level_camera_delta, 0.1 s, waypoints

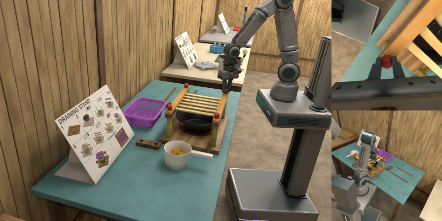R 365 572 1495, 0 100 0, -89 0 -45, 23. Base. Camera 771, 2 43 90, 100 -4 0

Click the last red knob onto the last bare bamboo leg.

R500511500500500500477 B500500500
